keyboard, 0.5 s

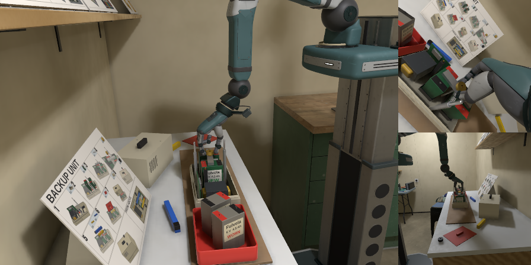R 15 443 1014, -1 100 2, -96 -1 -28, 15, tips 17 26 124, 15 67 126, 7 44 69. Camera 587, -2 35 94, 100 5 0

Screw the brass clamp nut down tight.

> x13 thumb -14 12 0 index 14 -11 0
